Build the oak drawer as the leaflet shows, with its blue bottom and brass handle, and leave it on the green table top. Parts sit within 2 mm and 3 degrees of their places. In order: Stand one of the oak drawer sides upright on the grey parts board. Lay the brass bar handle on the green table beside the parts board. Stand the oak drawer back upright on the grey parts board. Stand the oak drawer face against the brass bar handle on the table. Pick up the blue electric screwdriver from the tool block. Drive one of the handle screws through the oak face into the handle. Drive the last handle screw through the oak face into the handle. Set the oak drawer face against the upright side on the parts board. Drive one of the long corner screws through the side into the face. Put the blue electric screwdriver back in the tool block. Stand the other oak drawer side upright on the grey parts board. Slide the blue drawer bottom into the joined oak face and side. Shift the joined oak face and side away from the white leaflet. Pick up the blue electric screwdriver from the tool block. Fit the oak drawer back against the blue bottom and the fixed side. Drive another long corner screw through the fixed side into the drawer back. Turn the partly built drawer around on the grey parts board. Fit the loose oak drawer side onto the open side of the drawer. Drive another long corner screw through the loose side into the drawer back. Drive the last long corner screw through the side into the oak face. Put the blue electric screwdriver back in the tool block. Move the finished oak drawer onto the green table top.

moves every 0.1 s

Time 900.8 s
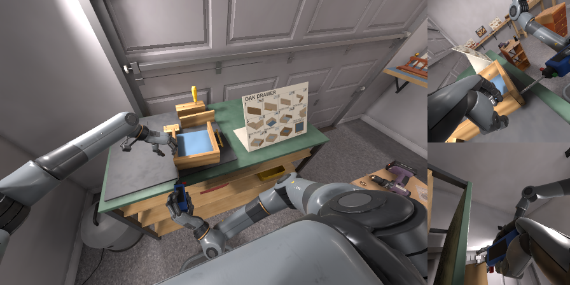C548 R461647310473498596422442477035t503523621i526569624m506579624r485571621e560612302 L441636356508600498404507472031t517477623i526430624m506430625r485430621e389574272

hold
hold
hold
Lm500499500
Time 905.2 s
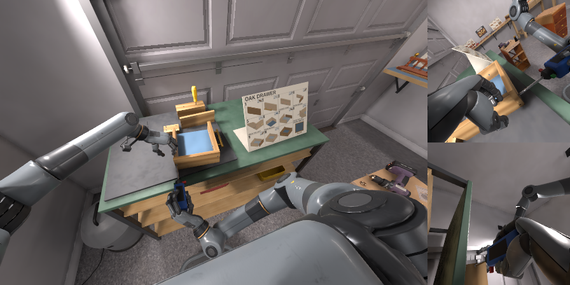C548 R461647311473498596422441477035t503523621i526569624m506579624r485571621e560612303 L441636356508600498404508472031t517477623i526429624m506430625r485430621e389574272

hold
hold
Li500496502
hold
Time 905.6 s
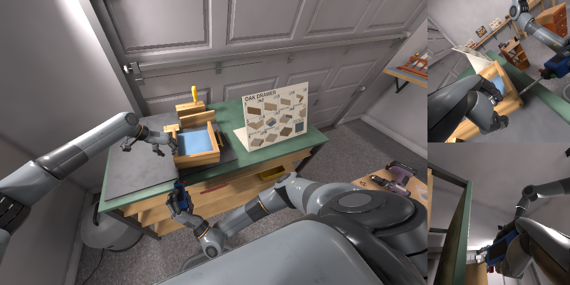C548 R461647311473498596422441477035t503523621i526569624m506579624r485571621e560612303 L441636356509600498404508472031t517477623i526429624m506430625r485430621e389574272

hold
hold
Lm500499500
R497501516
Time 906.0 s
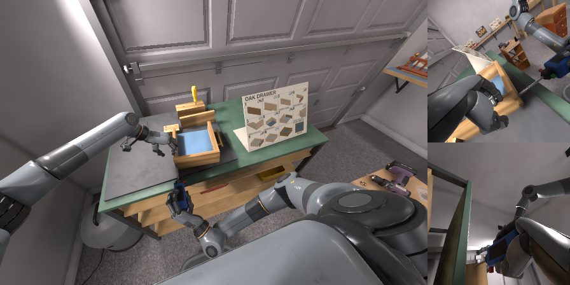C548 R461647311473498596422441477035t503523621i526569624m506579624r485571621e560612303 L441636356508600498404508472030t517477623i526430624m506430624r485430621e389574272

R497501517
Li500496503
hold
hold
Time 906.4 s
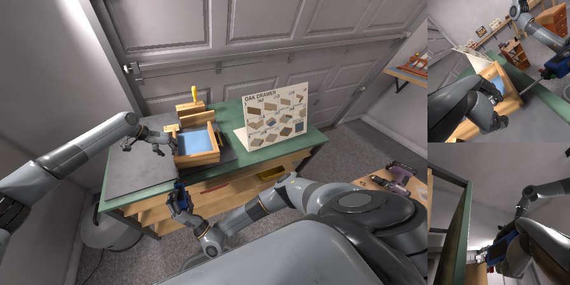C548 R461647312473498596422442477035t502523621i525568624m506579624r485571621e560612303 L441636356509600498404508472030t517477623i526431625m506430624r485430621e389574272

hold
R497501516498501502500
hold
hold
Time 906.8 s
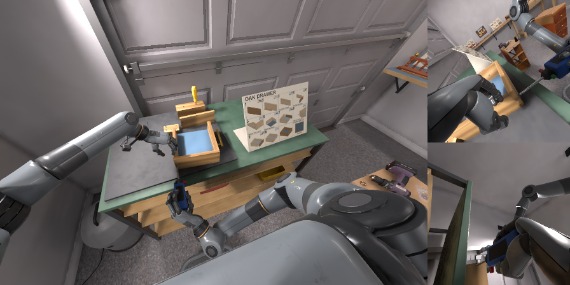C548 R461647312473498596422441477035t502523621i525568624m506579624r485571621e560612303 L441636356509600498404508472030t517477623i526431626m506430624r485430621e389574272

R498501514 Li500495501
R498501512
R498501511
hold
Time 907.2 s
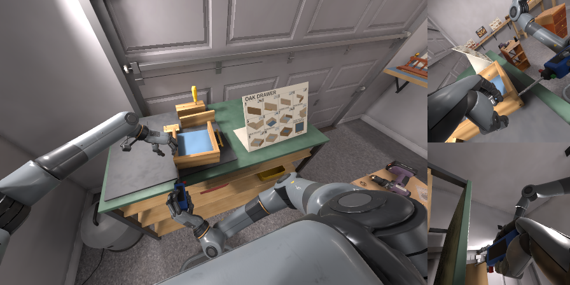C548 R461647311473498596423441477035t504522622i526569624m506579624r485570621e560612302 L441636356509600498404508473030t517477623i526430625m506430624r485430621e389574272

Li500495501
hold
hold
R498501509 Li500495501
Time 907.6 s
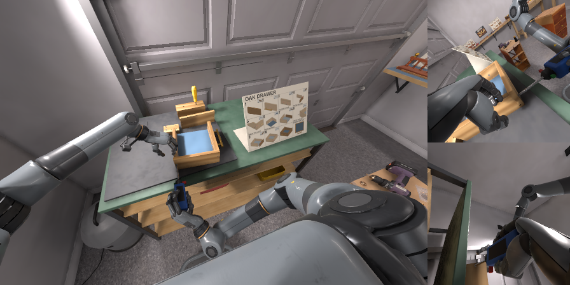C548 R461647311473498596423441477035t504522622i526569624m506579624r485570621e560612302 L441636356509600498404508473031t517477623i526430624m506430624r485430621e389574272

R499501508
R499501507
R499501506
Rt515545480m500484496 Lm500500501
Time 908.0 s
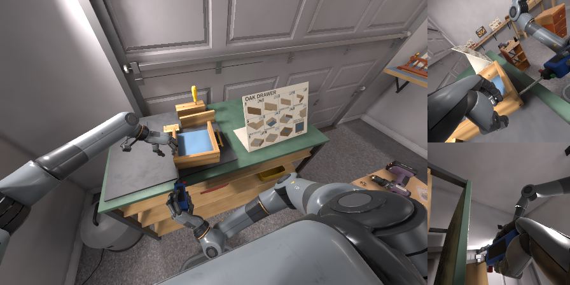C548 R461647311473498596423440477035t505522622i526569624m506579624r485570621e560612302 L441636356509600498404508473030t517477623i526430624m506430624r485430621e389574272

hold
Li500495503
hold
hold
R499501505 L497529494m500499501
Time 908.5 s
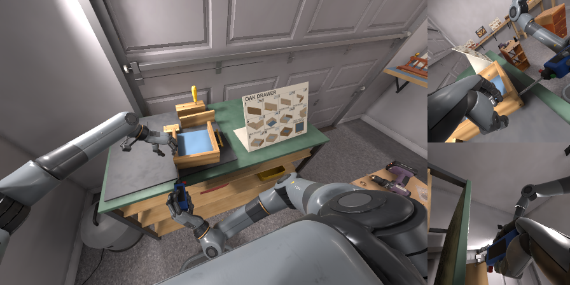C548 R461647311473498596423440477035t505522622i526569624m506579624r485570621e560612302 L441636356509600498404508473030t517477623i526430624m506431625r485430621e389574272

hold
Li501494502
Rt514545481
hold
L498529493m500498500
hold
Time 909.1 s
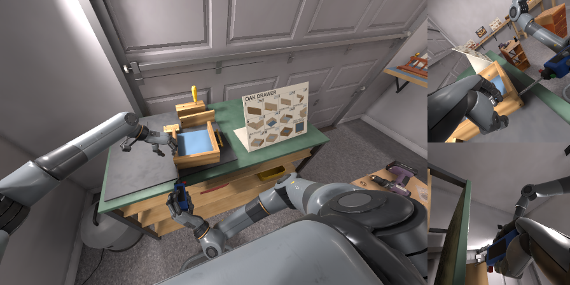C548 R461647311473498596423440478035t504522622i526569624m506579624r485570621e560612302 L441636355509600498404508473030t517477623i526430625m506430625r485430621e389574271

Li501494502
hold
R498501507
R498501510
R497500512
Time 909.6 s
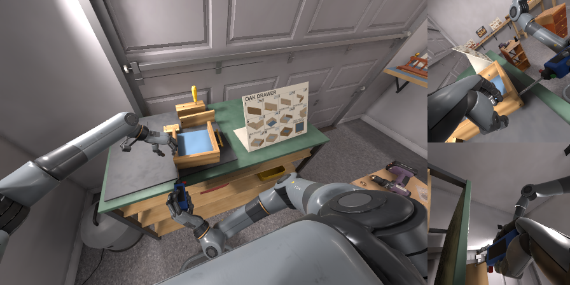C548 R461647311473498596423440477035t504523621i526569624m506579624r485570621e560612302 L441636356509600498404508472031t517477623i526430625m506429625r485430621e389574271

R497500513 Li501494502
R497501514
R497501515
Rt519545481 Lm500500501
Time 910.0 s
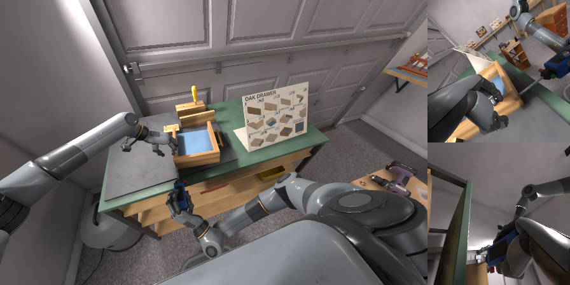C548 R461647311473498596423441477034t500523621i525567623m506579624r485571621e560612302 L441636356509600498404508472031t517477623i526430625m506429625r485430621e389574272

Lm500501500
R498501515r501493498
hold
hold
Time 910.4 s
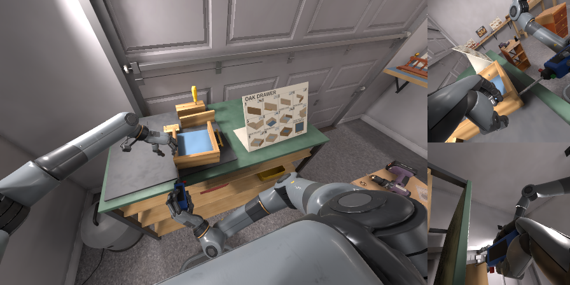C548 R461647311473498596423441477034t501522621i525567623m506579624r485570621e560612303 L441636356509600498404508472031t517477623i526430625m506430625r485430621e389574272

hold
R497501516
hold
R497500517
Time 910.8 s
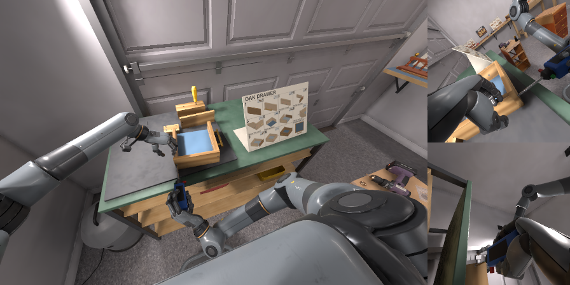C548 R461647312473498596423441477034t501522621i525567623m506579624r485570620e560612303 L441636356509600498404508472031t517477623i526430625m506430625r485430621e389574272

hold
R497501517
hold
hold
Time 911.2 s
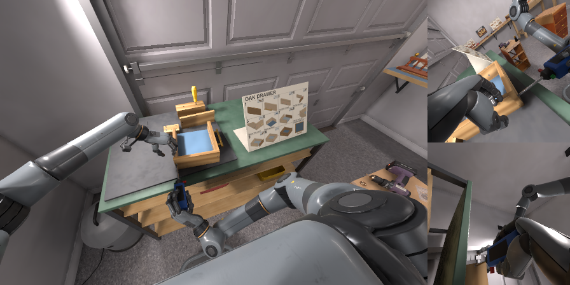C548 R461647312473498596423441477034t501522621i525567623m506579624r485570620e560612303 L441636356509600498404508472031t517477623i526430625m506430625r485430621e389574272

hold
R497501518
hold
hold
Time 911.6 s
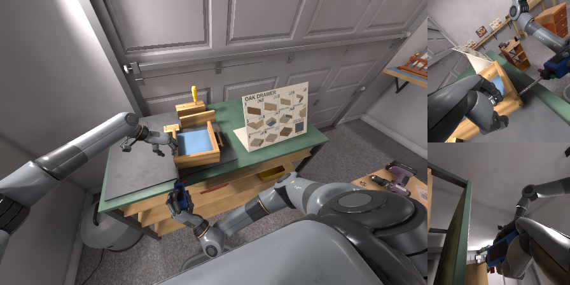C548 R461647312473498596423441477034t500522621i525567623m506579624r485570620e560612303 L441636356509600498404508472031t517477623i526430625m506430625r485430621e389574272

hold
hold
hold
R497501515
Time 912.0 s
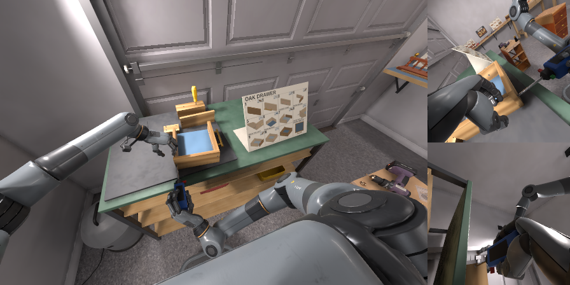C548 R461647312473498596423441477034t500522621i525567623m506579624r485570620e560612303 L441636356509600498404508472031t517477623i526430625m506430625r485430621e389574272

R498501513
hold
R498501513
hold
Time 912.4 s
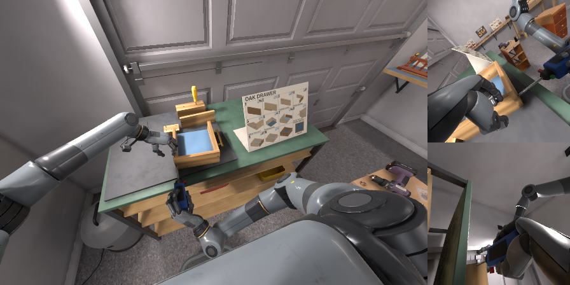C548 R461647311473498596423441477035t501522621i525567623m506578624r485569620e560612303 L441636356509600498404508472031t517477623i526430625m506430625r485430621e389574272

hold
R498501511 Li500495503
R499501509
R499501508
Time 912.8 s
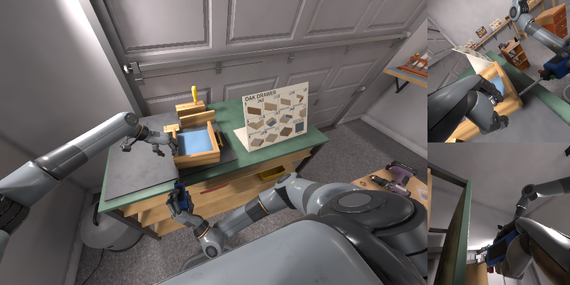C548 R461647311473498596423441477035t502522621i525568624m506578624r485569620e560612302 L441636356509600498404508472030t517477623i526431626m506430625r485430621e389574272

R499501507
Li501493501
R499501507
hold
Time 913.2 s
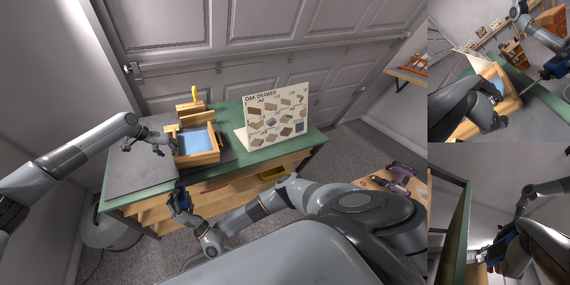C548 R461647311473498596423441477035t503521621i525568624m506578624r485568620e560612302 L441636355509600498404508473030t517477623i526430625m506430625r485430621e389574271

Li501494501
L498530495
R499501506
R500501504 Li501494501
R501501498t515546481r500495499
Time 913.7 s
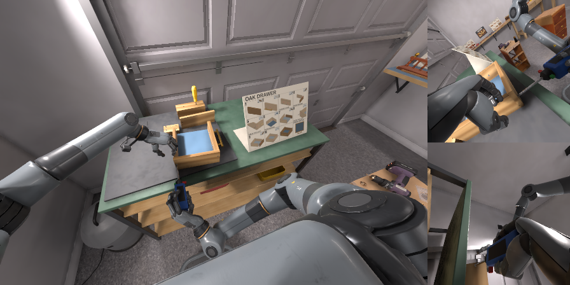C548 R461647311473498596423440478035t505521622i525568624m506578624r486568620e560612302 L441636355509600498404508473030t517477623i526430625m506430625r485430621e389574271

R503501490
R505501481 L497526495
R506501476 L497521496
R505502477 L498516497m500499501
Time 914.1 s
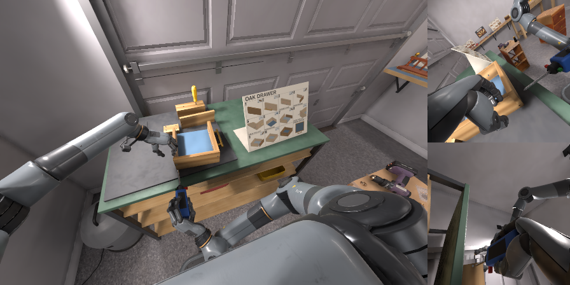C548 R464647303474499596423440478035t505521622i525568624m506578624r486568620e562614298 L441636355509600497404507473030t517477623i526430624m506431624r485430621e389574271

R503501485 L499510498e501495504
R502500493t513546481r500496499 L499503499i500495502
L500495499
L499484500
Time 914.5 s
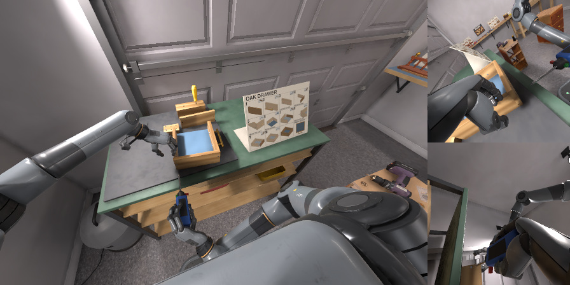C549 R465647297474499596423440479035t504521622i525568624m506578624r486568621e563615295 L441635354506600495404505473032t517477623i526427626m506430625r485430621e389571270

L496473500i500502500
Rt512546481 L495473498i500505499
L496479498
L497487499
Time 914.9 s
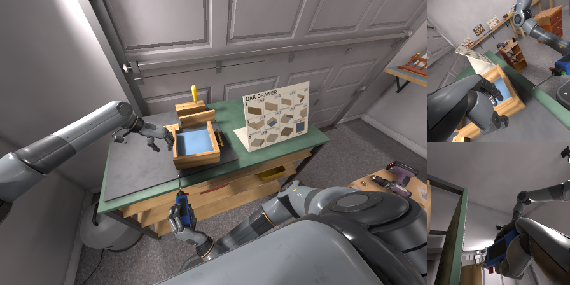C549 R465647297474499596423440478035t503522621i525568624m506578624r486568621e563615295 L440625353505600495404503473032t517477623i526428626m506430625r485430621e387567270

hold
L500500500
hold
hold
hold
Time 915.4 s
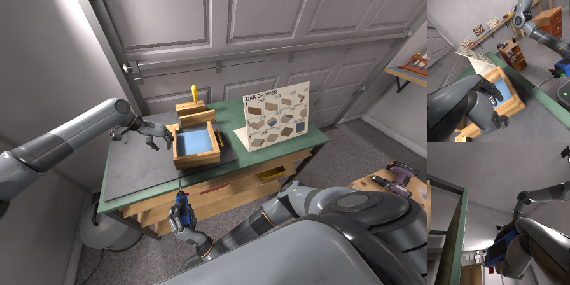C549 R465648297474499596423440479035t502522621i525568624m506578624r486568621e563615295 L439623353505600495404503474031t517477623i526429625m506430625r485430621e387566269

hold
R500500498 L500501500
R501500497
R501500497
hold
